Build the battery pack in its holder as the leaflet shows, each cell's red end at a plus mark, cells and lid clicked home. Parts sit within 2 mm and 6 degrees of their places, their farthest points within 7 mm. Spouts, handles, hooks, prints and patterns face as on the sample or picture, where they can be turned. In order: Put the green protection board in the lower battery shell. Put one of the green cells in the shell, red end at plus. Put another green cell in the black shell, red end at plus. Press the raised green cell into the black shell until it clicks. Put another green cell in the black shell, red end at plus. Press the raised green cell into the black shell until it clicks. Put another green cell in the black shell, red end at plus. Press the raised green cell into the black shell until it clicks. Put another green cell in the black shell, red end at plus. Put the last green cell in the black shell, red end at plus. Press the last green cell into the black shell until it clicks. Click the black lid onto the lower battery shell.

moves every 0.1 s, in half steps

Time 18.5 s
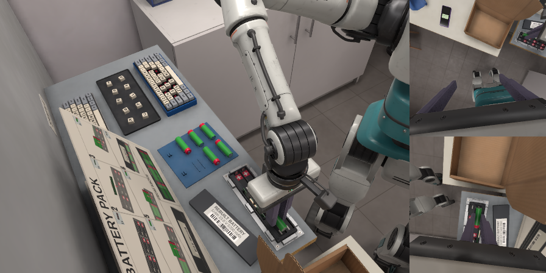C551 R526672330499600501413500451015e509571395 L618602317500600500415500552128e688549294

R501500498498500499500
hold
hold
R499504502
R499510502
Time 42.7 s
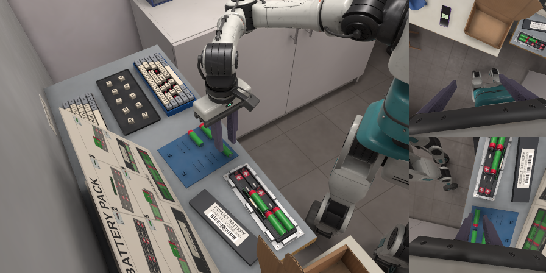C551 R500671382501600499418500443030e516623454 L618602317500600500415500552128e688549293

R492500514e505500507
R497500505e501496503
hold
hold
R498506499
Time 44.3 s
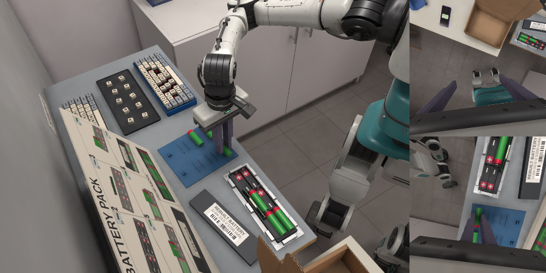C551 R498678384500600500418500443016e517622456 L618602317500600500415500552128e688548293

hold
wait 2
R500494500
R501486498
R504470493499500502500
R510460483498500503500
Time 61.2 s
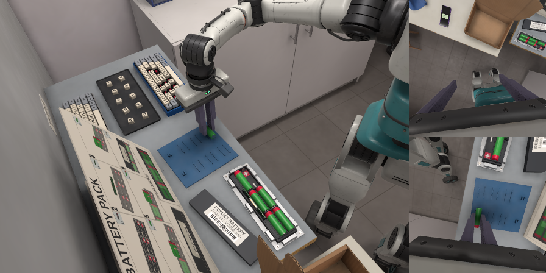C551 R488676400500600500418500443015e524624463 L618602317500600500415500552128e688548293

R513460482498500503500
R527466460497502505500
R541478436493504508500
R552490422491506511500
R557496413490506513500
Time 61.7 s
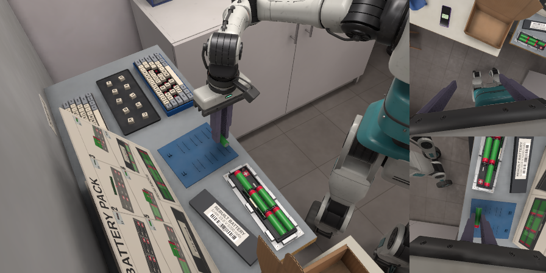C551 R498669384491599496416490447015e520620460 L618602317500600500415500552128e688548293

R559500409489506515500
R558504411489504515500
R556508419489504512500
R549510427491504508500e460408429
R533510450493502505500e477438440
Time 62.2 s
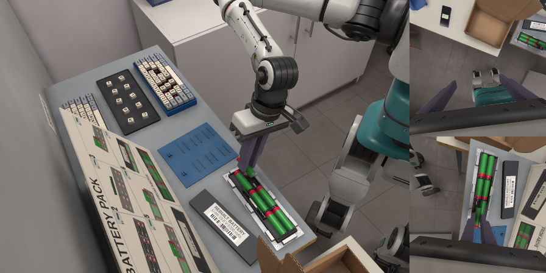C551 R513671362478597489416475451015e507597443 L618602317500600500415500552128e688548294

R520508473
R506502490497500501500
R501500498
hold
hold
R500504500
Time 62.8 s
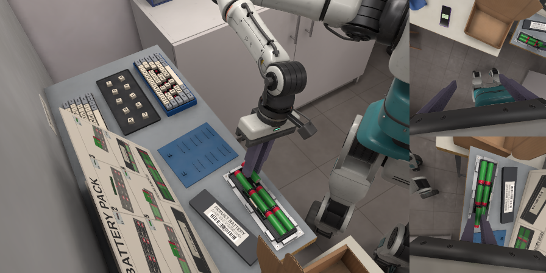C551 R514671360477597487416474452015e506593439 L618602317500600500415500552128e688548293

R500510500
R500518500
R500524500
R498520499
R500512500
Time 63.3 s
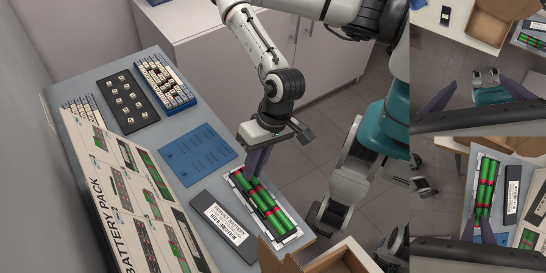C551 R514676360477597487416474452015e505593437 L618602317500600500415500552128e688548293

R500506500
hold
hold
R500504500
R500502500501502498510
R500500500
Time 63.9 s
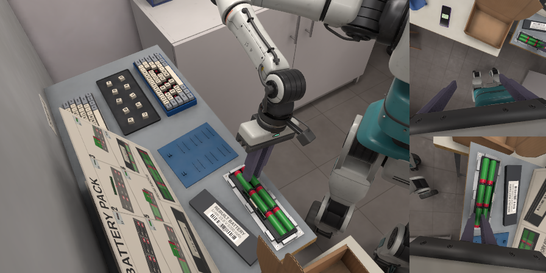C551 R514676360477596487416474453015e505592437 L618602317500600500415500552128e688548293

hold
hold
hold
hold
R499500502
R499494502
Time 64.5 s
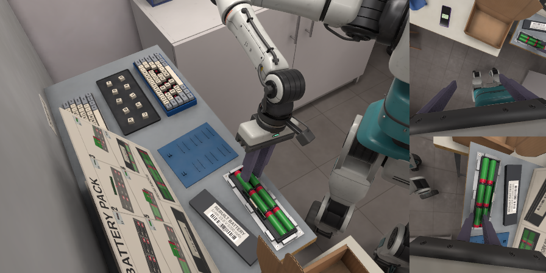C551 R514676360477597488416474453025e505592437 L618602317500600500415500552128e688548293

R500488500
R498482499503500495500
R495480497507500488500
R491486495512500479500
R490494494516500472488
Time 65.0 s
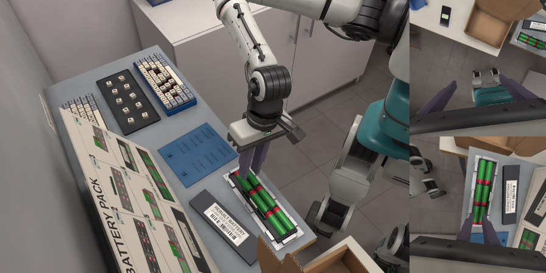C551 R513672359489599494413488451025e505590436 L618602317500600500415500552128e688548293

R492500493514500476500
R494502494509500484500
R497508498502500492500
R500516500
R500522500500500500500
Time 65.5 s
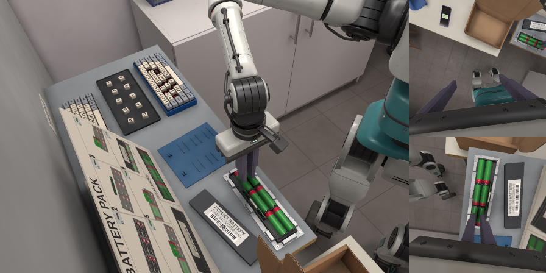C551 R512674359500600500413500451013e504587431 L618602317500600500415500552128e688548293

R500524500
R500520500
R502518501
hold
hold
R502512501
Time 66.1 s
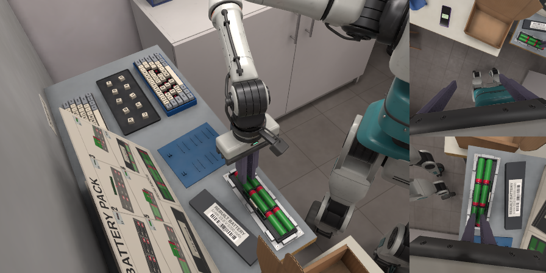C551 R512675358500600500413500451014e504587430 L618602317500600500415500552128e688548293

R500506500500500500540
R500490500500500500540
R499474497500500500540
R495472485500496500540e500494493
R486482471500492500540
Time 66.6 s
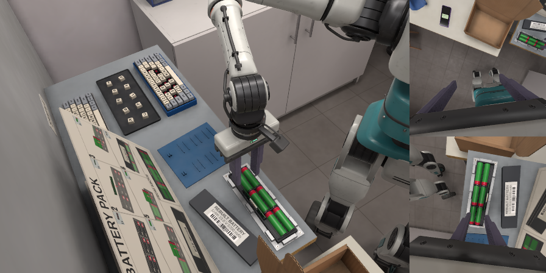C551 R511670356500600500414500449052e504586430 L618602317500600500415500552128e688548294

R476492454500488500523
R467498437500486500500
R467500430500484500500e502462420
R466500427499484502500e509460417
R467502433499484502500e511472425
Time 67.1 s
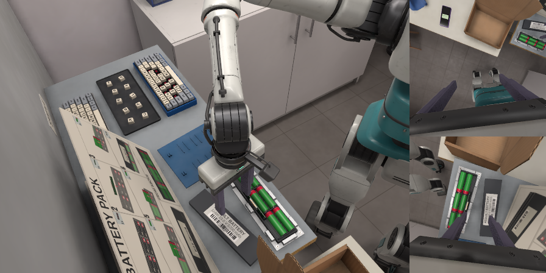C551 R502670338500600501422500437064e505577411 L618602317500600500415500552128e688548294

R471504442498486499500e508490438
R479504460498490499500e504500461
R489502480e501504482
R498500492499498502500
hold
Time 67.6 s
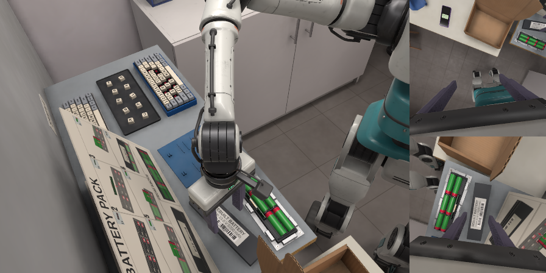C551 R498671331500600500427501432064e506576400 L618602317500600500415500552128e688548294

R500500500
hold
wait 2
R500508500500502500500
R498518499
R498532499500502500500
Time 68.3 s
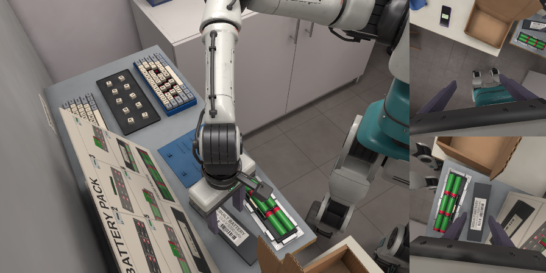C551 R498672331500600500426500433064e506577400 L618602317500600500415500552128e688548294

R498540499
R500534500
R501520498499500502483
R502510501
hold
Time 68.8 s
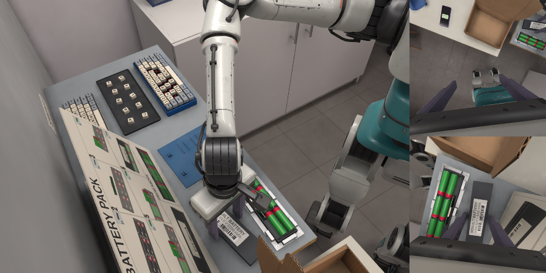C551 R498680331500600500426500433064e505580398 L618602317500600500415500552128e688548294

hold
hold
hold
R498498499
R498490499
R499480502
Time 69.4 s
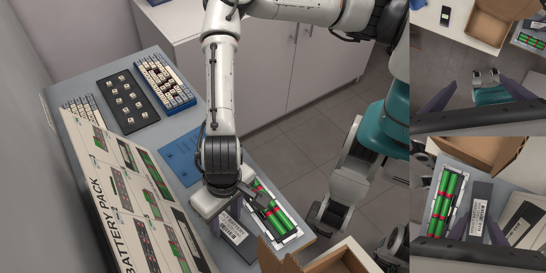C551 R498678331499600500425500433052e505579398 L618602317500600500415500552128e688548294

R495462513
R490450522
R492458526
R500476528501500498500
R520490530
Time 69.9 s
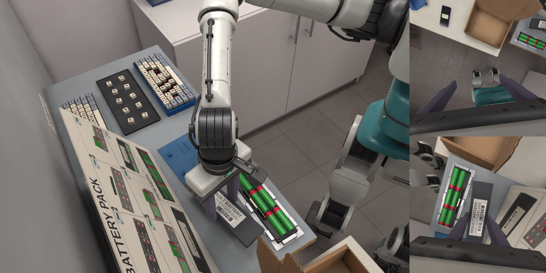C551 R497669337500600500425500433052e505576407 L618602317500600500415500552128e688548294

R542496531
R557498533
R564500537
R561502535501508498500
R552500530501520498500
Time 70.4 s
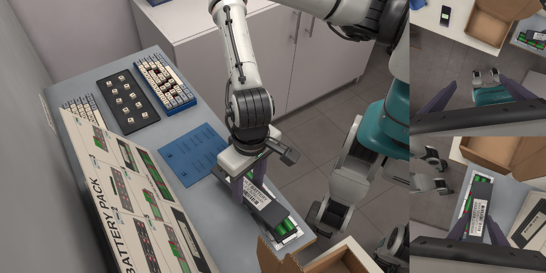C551 R513669346500600500422500437052e506575416 L618602317500600500415500552128e688548294

R536500521501544498500
R519500511501568498500
R507500504501584498500e503494499
R502500501502592501500e502494497
R500500500502596501500
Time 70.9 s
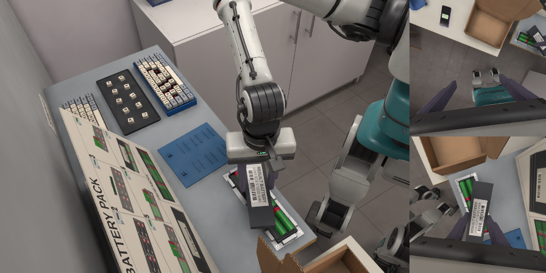C551 R517669349500600500400500505052e506573417 L618602317500600500415500552128e688548294

R501500498500596500500
R500500500500596500500
R500500500500596500500
R498500499500596500500
R500500500500598500500
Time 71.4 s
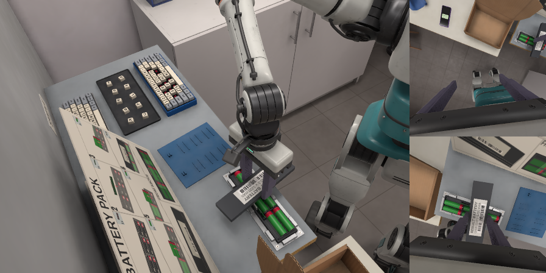C551 R516669348500600500444500583052e508569416 L618602317500600500415500552128e688548294

R501500498500598500500
R502500497500596500500
R504498493500596500500
R506500490500596500500
R508500486500596500500
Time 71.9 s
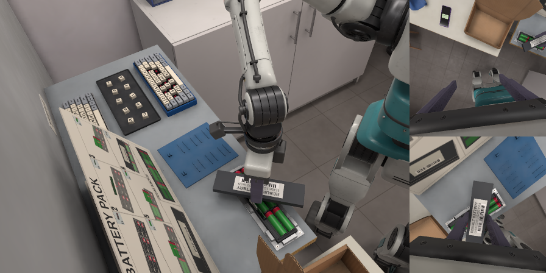C551 R518669347500600500533500594052e511563411 L618602317500600500415500552128e688548294

R508502486499596502500e510484475
R507510488499590502500e498504483
R505518491500578500500e498506483
R503516495498554499500e502502485
R501512498498528499500
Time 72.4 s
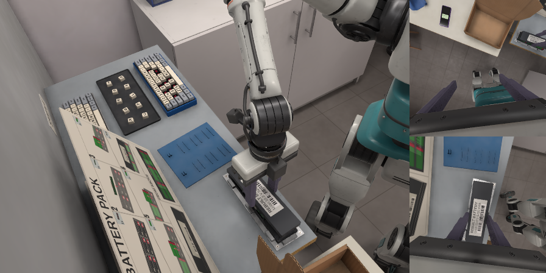C551 R519672344500600500586500552052e512562406 L618602317500600500415500552128e688548294

R500506500500510500500
hold
R500500500500500500500
hold
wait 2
R500504500
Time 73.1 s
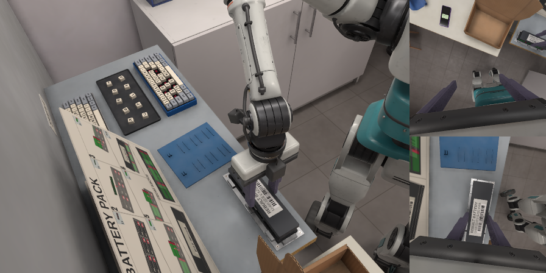C551 R519672344500600500587500549052e512562405 L618602317500600500415500552128e688548294

R500510500
R499516502
R500514500
R500512500
R500512500
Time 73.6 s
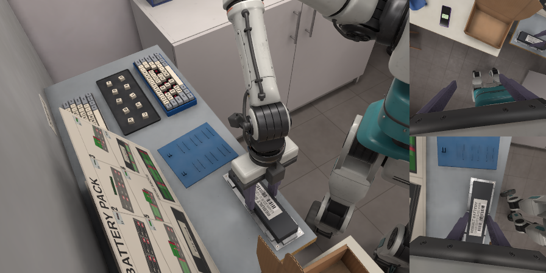C551 R519676344500600500587500550052e512563404 L618602317500600500415500552128e688548294

R500512500
R499514502
R499516502
hold
hold
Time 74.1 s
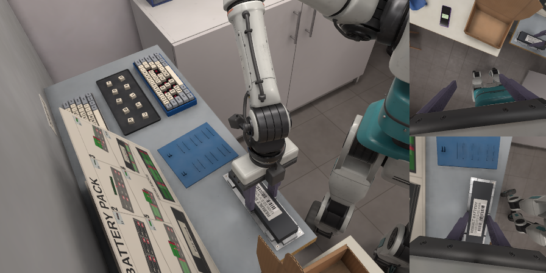C551 R519676344500600499587500550052e512563403 L618602317500600500415500552128e688548294

hold
R499508502
R501502503502502501523
hold
R499500502500500500500
hold
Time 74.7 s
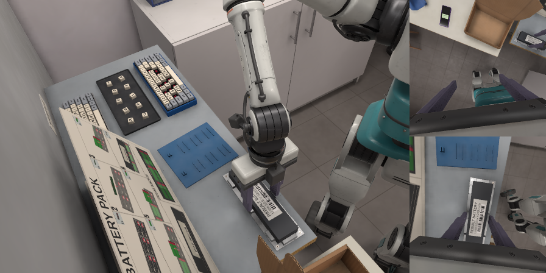C551 R519676344500600500587500549075e512563404 L618602317500600500415500552128e688548294

hold
hold
hold
R500494500
R500484500
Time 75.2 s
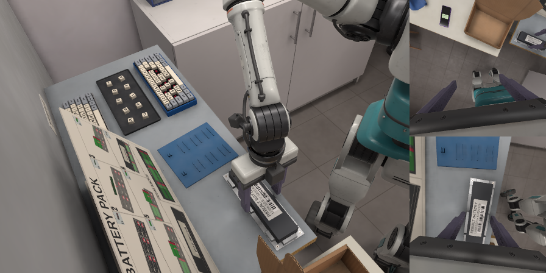C551 R519676344500600500587500549075e512563404 L618602317500600500415500552128e688548294

R501462498
R503440502500500500530
R515426506
R526422511
R534426513
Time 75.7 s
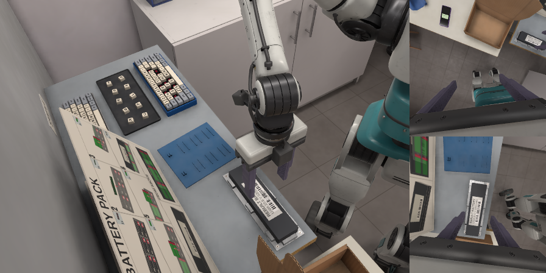C551 R522659345500600499587501549086e515557412 L618602317500600500415500552128e688548294

R538436515
R528458512
R515478506
hold
hold
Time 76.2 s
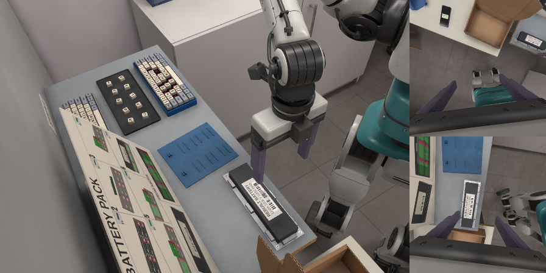C551 R528649348500600499587500549105e518553417 L618602317500600500415500552128e688548294

R500500500
hold
hold
hold
hold
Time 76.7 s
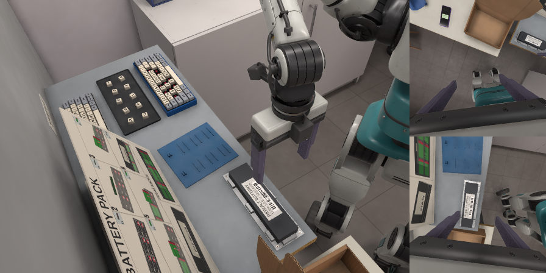C551 R528649348500600500587500549105e518553417 L618602317500600500415500552128e688548294

hold
hold
hold
hold
hold
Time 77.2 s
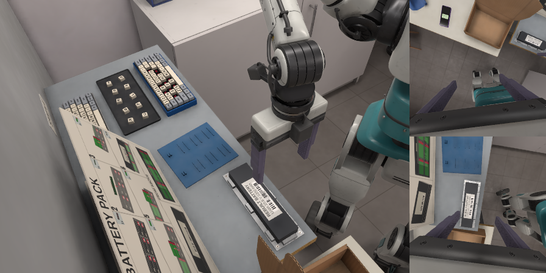C551 R528649348500600500587500549105e518553417 L618602317500600500415500552128e688548294

done
